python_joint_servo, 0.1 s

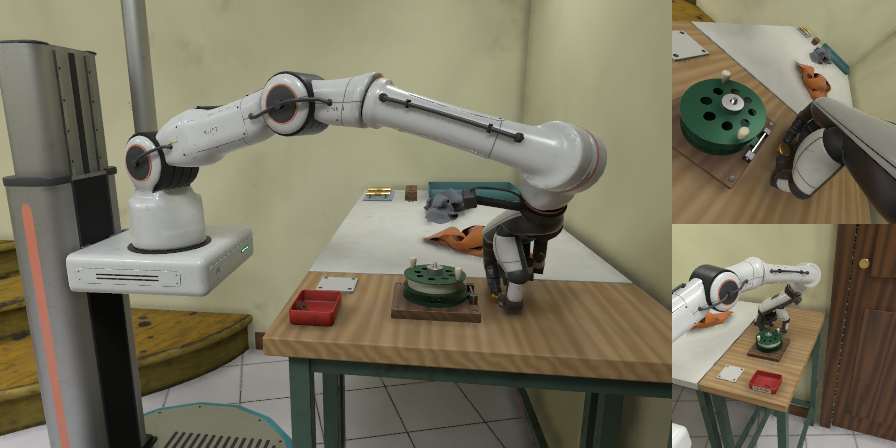R joints 21 67 40 -4 113 -158, 724 -129 -3, 0 1 -100, -11 99 1, 9, tips 25 44 154, 25 87 156, 9 62 105, -14 57 94, -30 55 85. Torso joints 443. Base. Camera 564 -911 310, -15 96 -22, 99 15 -2
arm.servo_j([0.359, 1.167, 0.690, -0.067, 1.966, -2.756])
arm.gripper.move(0.009)
arm.move_thumb(0.025, 0.044, 0.154)
arm.move_index(0.025, 0.087, 0.156)
arm.move_middle(0.009, 0.062, 0.105)
arm.move_ring(-0.014, 0.057, 0.094)
arm.move_little(-0.030, 0.055, 0.085)
torso.move(0.443)
base.move(0.000, 0.000, 0.000)

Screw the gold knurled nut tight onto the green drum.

arm.servo_j([0.358, 1.170, 0.684, -0.075, 1.969, -2.761])
arm.gripper.move(0.000)
arm.move_thumb(0.026, 0.053, 0.151)
arm.move_index(0.026, 0.079, 0.153)
arm.move_middle(0.009, 0.061, 0.100)
arm.move_ring(-0.014, 0.057, 0.090)
arm.move_little(-0.030, 0.056, 0.081)
